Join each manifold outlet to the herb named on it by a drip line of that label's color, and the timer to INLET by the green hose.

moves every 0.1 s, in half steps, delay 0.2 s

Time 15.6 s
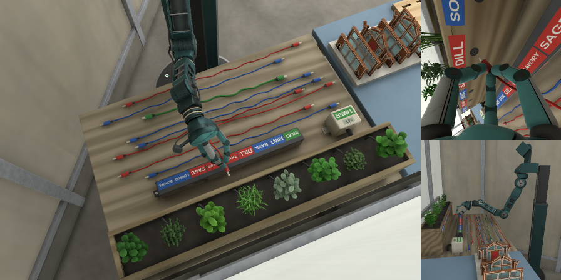C568 R502732326550561439502570571007t500483653i508505652m492505652e469732433

hold
hold
hold
R503500492500502500500
R507498485500504500500
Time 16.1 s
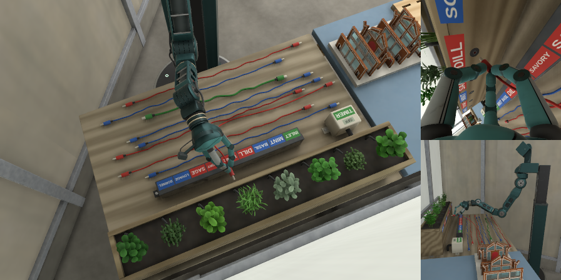C568 R505733323551565444500565576007t500483653i508505652m492505652e470730430

R509498482
R508498483
R505500484
R505500484
R507500485
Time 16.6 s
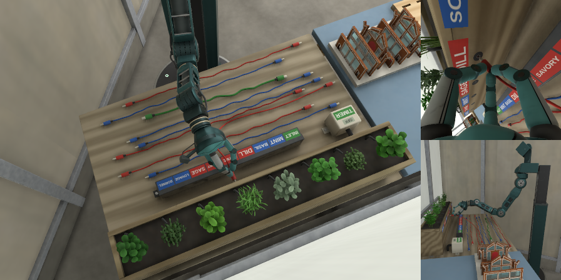C568 R507733319551565443501565576007t500483653i508505652m492505652e471729427

R507500485
R504498488500500500500
hold
hold
R506500492
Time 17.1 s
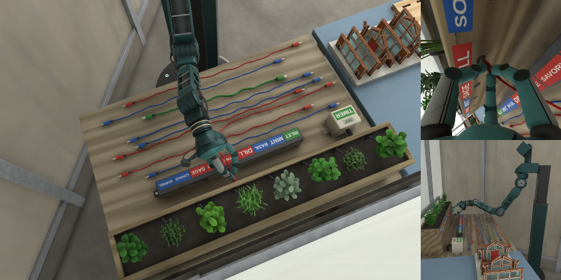C568 R508733317551566444501565576007t500483653i508505652m492505652e471727425

hold
R503500492
hold
hold
R504500488
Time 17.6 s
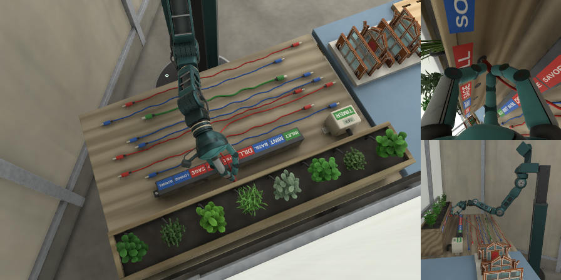C568 R508733316550566444501565576007t500483653i508505652m492505652e471727424

R507500480
R510498477
R512496474
R512496471
R513496470
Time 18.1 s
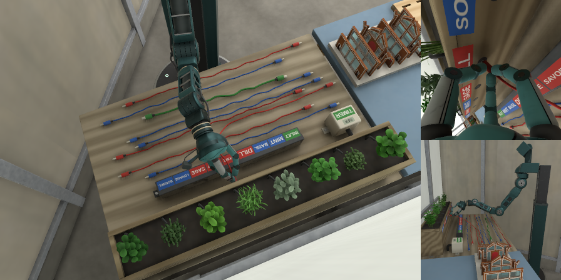C568 R509733315550566445500564577008t500483653i508505652m491505652e472726423

R514502475
R512500481
R507502490
R503502500
R500502503
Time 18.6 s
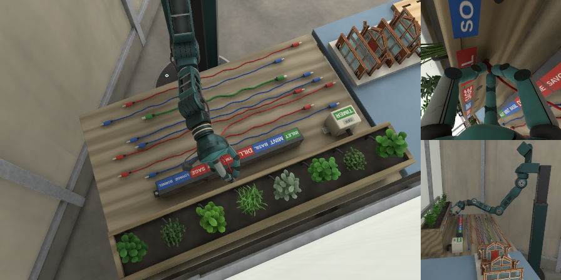C568 R509732314550566445500564577008t500483653i509505652m491505652e472725421

R499502504
R498502506
hold
hold
hold
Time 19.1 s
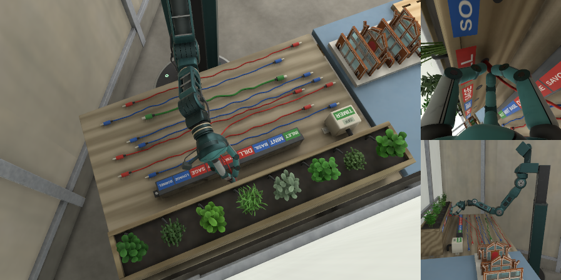C568 R509732315551565443501565576007t500483653i508505652m492505652e472726423

hold
R502502497i508505501m492504501
R503500492i509505501m491505501
R502496494i510506501m490506501
R500488503i506503501m494503501
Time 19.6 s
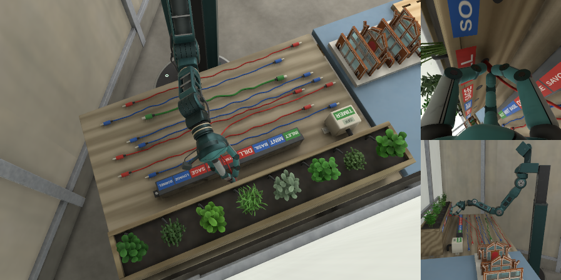C568 R509732314551565443501565576010t500483653i510506652m490506652e472726423

R495470519498500493500i501500500m499500500
R496454535495498484500i498499500m502499500
R510440546490490464500
R532436550490484444500m502499500
R549442548496482429500
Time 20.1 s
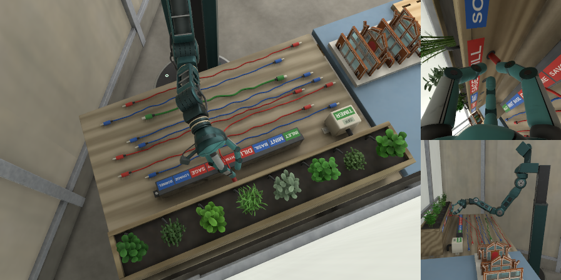C568 R509725318556560443505567574020t500483653i516509653m484509653e471727425

R558452542505482424500
R555460537515482421500
R549466532522484419500
R536468525528486421500
R530474520531488423500
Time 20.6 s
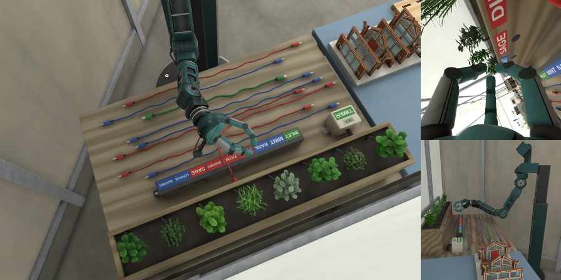C568 R522711330588514454533551579018t500483653i515509653m485509653e470732432

R524474518533490424500
R521480516535490424500
R515482514535490424500
R510484510533490427500
R504488508526492439500
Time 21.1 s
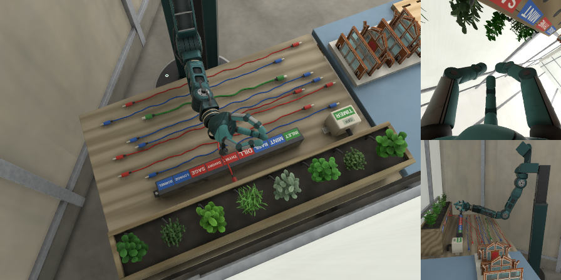C568 R529703335585465459543498590018t500483653i515509653m485509653e473734437

R502492507518494456500
R501494506515494464500
R502494504514494465500
R502496504515494464500
R499498504514494458500
